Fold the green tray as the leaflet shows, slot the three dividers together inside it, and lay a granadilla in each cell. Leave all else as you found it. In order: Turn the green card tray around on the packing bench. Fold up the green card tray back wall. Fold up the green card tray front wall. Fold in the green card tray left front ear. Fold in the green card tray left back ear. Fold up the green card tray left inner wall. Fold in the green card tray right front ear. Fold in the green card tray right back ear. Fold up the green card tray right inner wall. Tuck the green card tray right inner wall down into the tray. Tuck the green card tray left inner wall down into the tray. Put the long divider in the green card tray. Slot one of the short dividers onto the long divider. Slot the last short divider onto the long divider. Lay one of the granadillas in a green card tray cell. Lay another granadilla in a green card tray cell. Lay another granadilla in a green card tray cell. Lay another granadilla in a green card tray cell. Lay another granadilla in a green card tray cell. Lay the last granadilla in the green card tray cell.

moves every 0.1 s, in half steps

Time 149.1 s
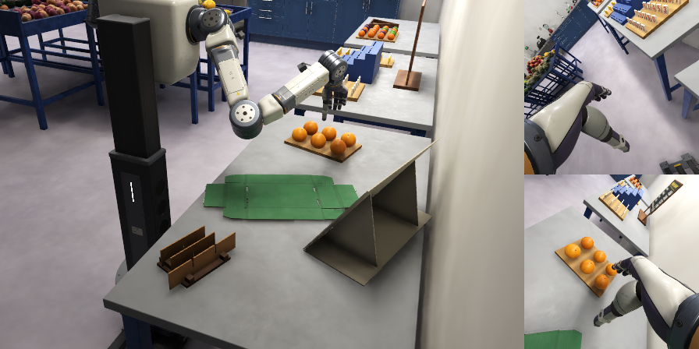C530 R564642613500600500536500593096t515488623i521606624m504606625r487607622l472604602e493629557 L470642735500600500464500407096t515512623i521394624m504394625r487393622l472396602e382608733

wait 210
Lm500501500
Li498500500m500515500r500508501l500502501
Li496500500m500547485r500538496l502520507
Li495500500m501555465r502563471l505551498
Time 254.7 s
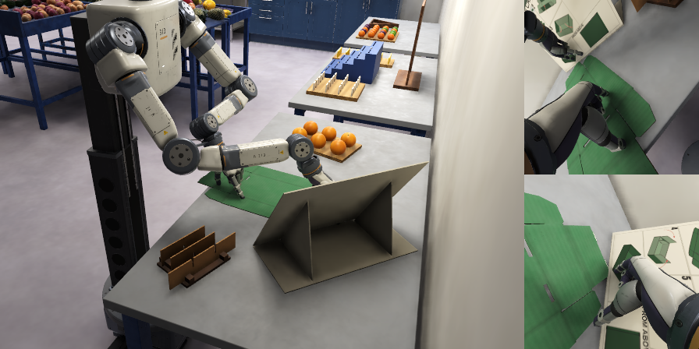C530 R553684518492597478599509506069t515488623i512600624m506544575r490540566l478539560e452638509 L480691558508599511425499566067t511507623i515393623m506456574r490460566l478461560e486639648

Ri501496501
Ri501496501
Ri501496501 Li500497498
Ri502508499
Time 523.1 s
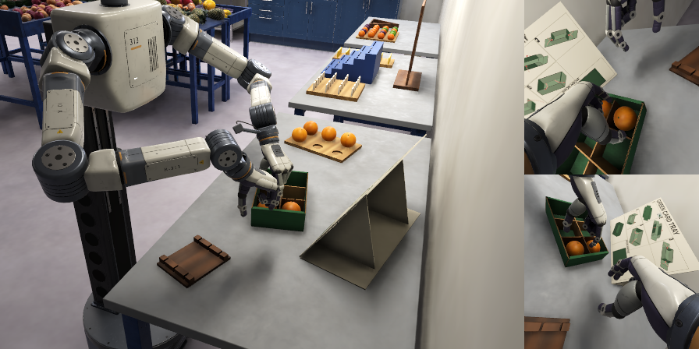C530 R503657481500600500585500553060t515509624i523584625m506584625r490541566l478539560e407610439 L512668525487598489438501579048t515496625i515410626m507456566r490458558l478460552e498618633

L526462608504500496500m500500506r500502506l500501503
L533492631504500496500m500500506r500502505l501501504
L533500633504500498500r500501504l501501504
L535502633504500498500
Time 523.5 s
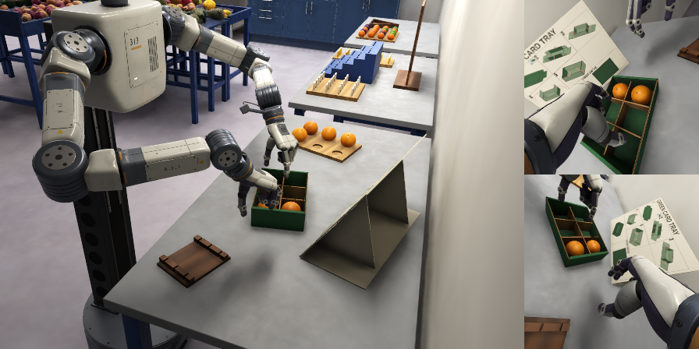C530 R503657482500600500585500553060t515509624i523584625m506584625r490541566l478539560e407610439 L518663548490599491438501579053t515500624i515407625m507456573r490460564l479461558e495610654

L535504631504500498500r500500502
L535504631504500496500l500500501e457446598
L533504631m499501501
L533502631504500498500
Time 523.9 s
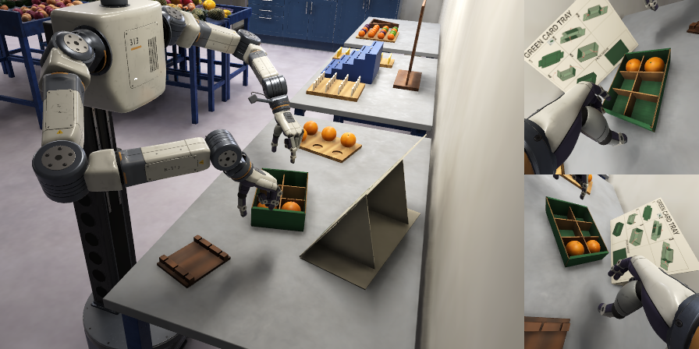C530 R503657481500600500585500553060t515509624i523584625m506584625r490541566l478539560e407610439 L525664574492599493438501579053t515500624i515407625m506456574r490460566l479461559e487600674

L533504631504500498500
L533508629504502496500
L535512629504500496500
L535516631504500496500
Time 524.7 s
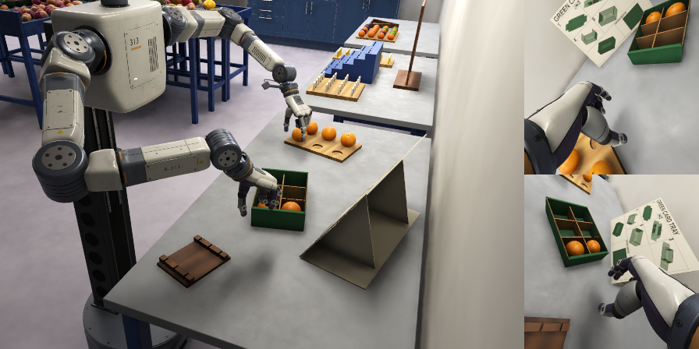C530 R503657482500600500585500553060t515509624i523584625m506584625r490541566l478539560e407610439 L538668626497600497438501579053t515500624i515407625m506457574r490460566l479461559e468585693

L535514627504502498500
L532514617504502498500
L528512602504500496500
L519510580
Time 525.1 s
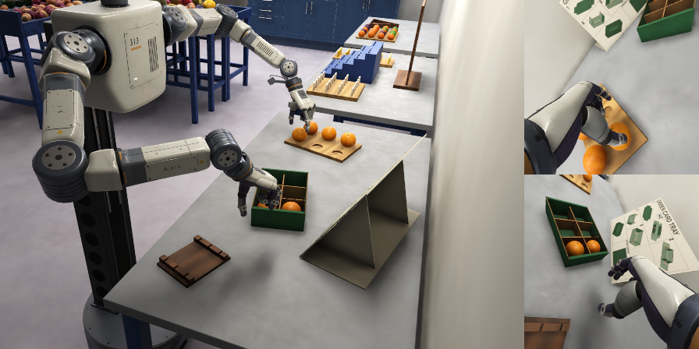C530 R503657482500600500585500553060t515509624i523584625m506584625r490541566l478539560e407610439 L544671649499600499438500579053t515500624i515407625m506457574r490460566l479461559e465583695

L515506557
L507504529
hold
hold
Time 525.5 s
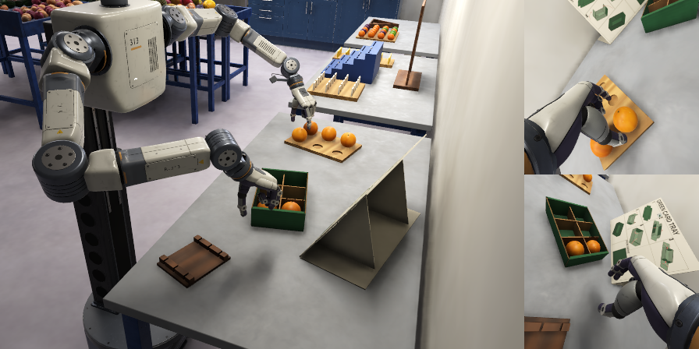C530 R503657482500600500585500553060t515509624i523584625m506584625r490541566l478539560e407610439 L546672657500600499438500579053t515500624i515407625m506457574r490460566l479461559e465584695

hold
hold
hold
hold
L498524500t500495500i500504500
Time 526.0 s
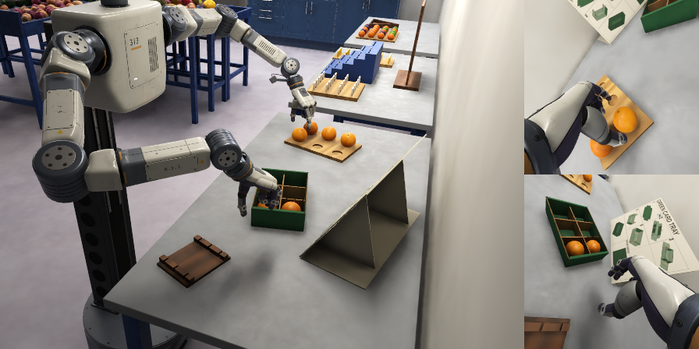C530 R503657482500600500585500553060t515509624i523584625m506584625r490541566l478539560e407610439 L546672657500600500438500579053t515500624i515407625m506457574r490460566l479461559e465584695

L498546502
L498554502t500495500i500504500
L500538502t499495500i500504500
L500522500t500495500i500505500
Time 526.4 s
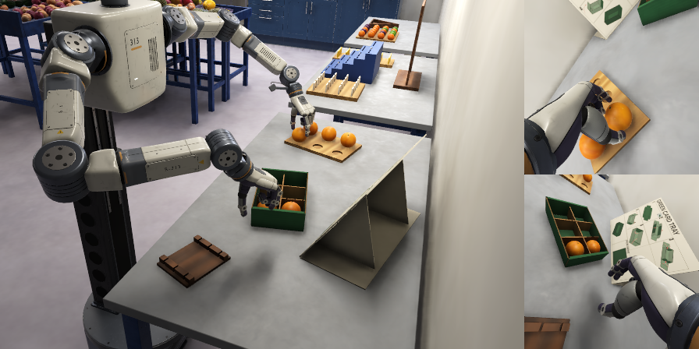C530 R503657482500600500585500553060t515509624i523584625m506584625r490541566l478539560e407610439 L546681657500600500438500579043t515493624i515413625m506457574r490460566l479461559e466588693

L500510500t500496500i500504500
Lt500496500i500505500
Lt500496500i500505500
Lt500496500i500505500
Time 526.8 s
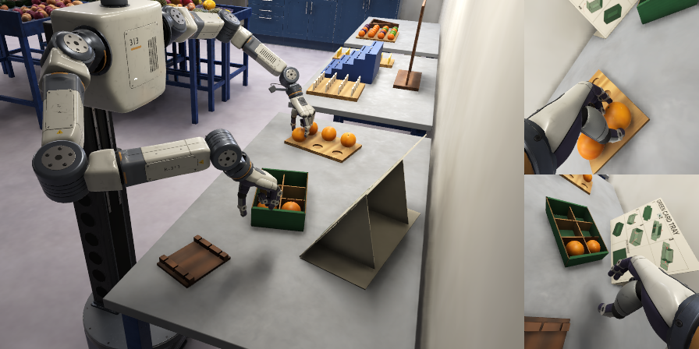C530 R503657482500600500585500553060t515509624i523584625m506584625r490541566l478539560e407610439 L546681657500600500438500579037t515489624i515418626m506457574r490460566l479461559e467589693

Lt500498500i500503500
Lt500493500i500507500m501500498r500500498l500499498
Lt501488499i501512499m501500497r500500497l501500497
Lt501487499m500500497r500500497l501499497
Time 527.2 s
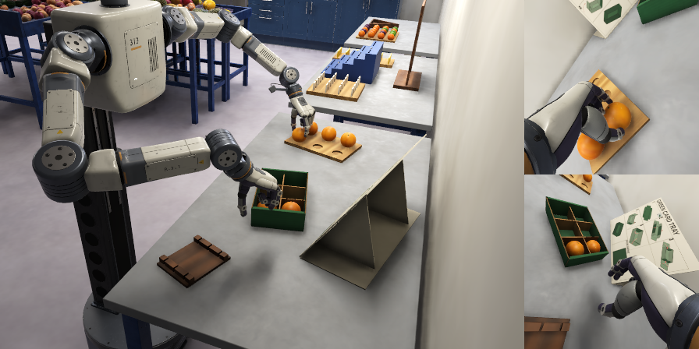C530 R503657482500600500585500553060t515509624i523584625m506584625r490541566l478539560e407610439 L546681657500600500438500579035t515488624i515419626m507457572r490460564l479461557e467589693

Lt501486498i501513498m500500497r500500497l501499497
Li501514498m500500497r500500497
Lt500486498m500500497r500500497l500500498
Lm500500497r500500497l500500498
L500496498
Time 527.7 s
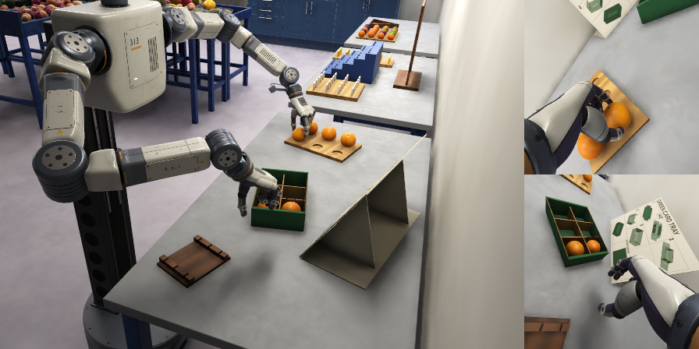C530 R503657482500600500585500553060t515509624i523584625m506584625r490541566l478539560e407610439 L546682657500600500438500579033t515487624i515420625m506457568r490460560l479460554e467589693

L500488498t501487499m500500497r500499497l500499498
L500474500
L500458500m500500497l500499498
L497436490m500499498r499499499
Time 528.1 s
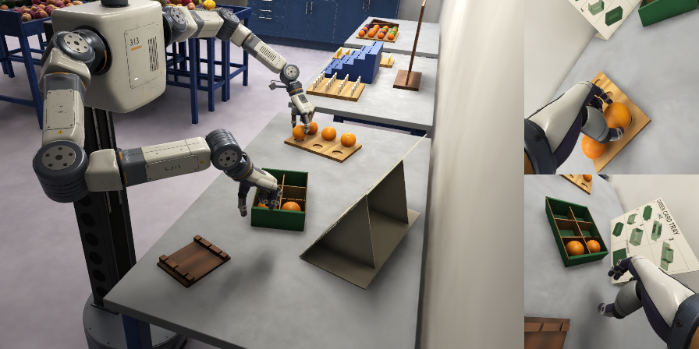C530 R503657482500600500585500553060t515509624i523584625m506584625r490541566l478539560e407610439 L546677657500600500438500579033t515487624i515420625m506457565r490459557l478459552e466586694

L495414472
L493420440498502502500
L491450406496500504500m500499499r500499499
L486480381
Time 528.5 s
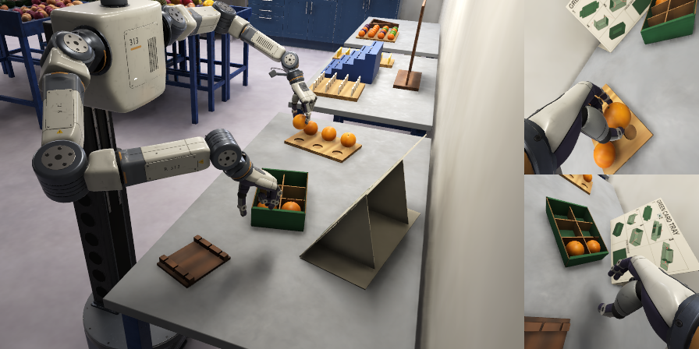C530 R503656482500600500585500553060t515509624i523584625m506584625r490541566l478539560e407610439 L544663647499600499439500579034t515487624i515420625m506455563r490458557l478459551e464581695

L487494371496500504500e532514482
L487496373496500504500e539518475
L487496373496500504500e543524471
L483498373496500504500
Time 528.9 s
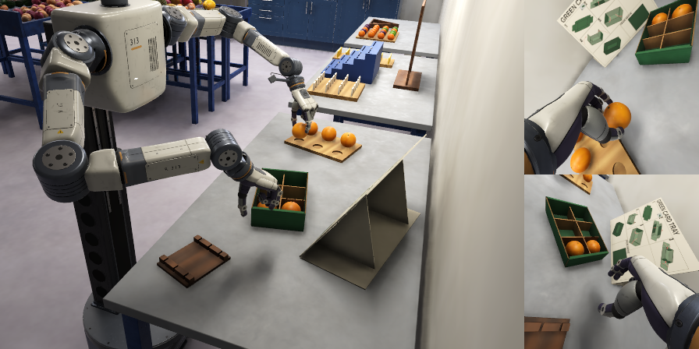C530 R503657482500600500585500553060t515509624i523584625m506584625r490541566l478539560e407610439 L542663622496600497439500579034t515487624i515420625m506455563r490457556l478459551e471585691

L486496375494500505500
L488496375494500505500
L487498373496500504500
L485502373496500504500
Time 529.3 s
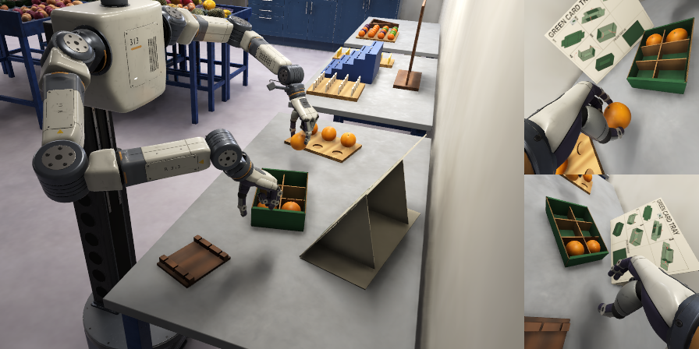C530 R503657482500600500585500553060t515509624i523584625m506584625r490541566l478539560e407610439 L539662597493600494439500579034t515487624i515420625m506455563r490457556l478459551e480593682

L486502375
L485504373496500504500
L486504375496500504500e551534420
L486504375496500504500e549530416
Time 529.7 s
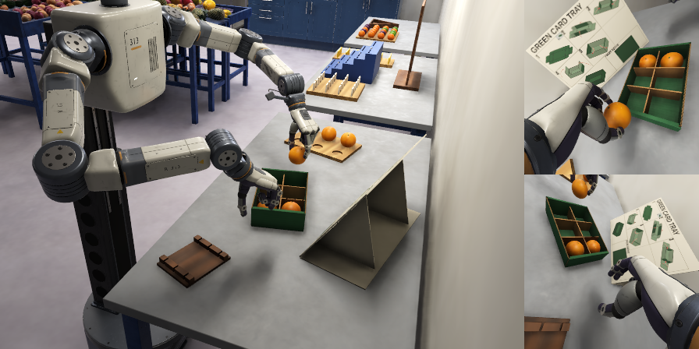C530 R503657482500600500585500553060t515509624i523584625m506584625r490541566l478539560e407610439 L537663572490599492439500579034t515487624i515420625m506455563r490457556l478459551e491600668

L486504375496500502500e544530410
L486504381496500502500
L488504393496500502500
L492502414496498502500
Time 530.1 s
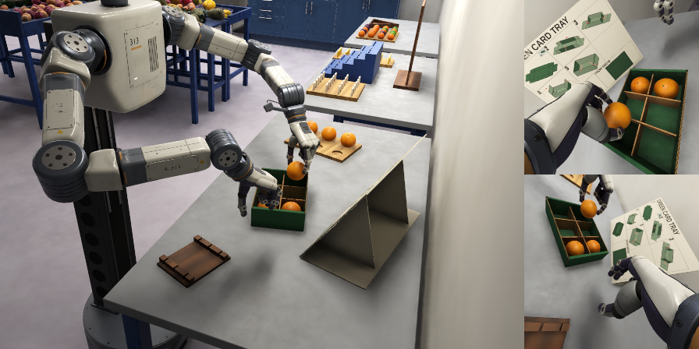C530 R503657481500600500585500553060t515509624i523584625m506584625r490541566l478539560e407610439 L534664548488599490439500579034t515487624i515420625m506455563r490457556l478459551e499606651

L493502436
L495500460498500502500
hold
L500498496500500500500
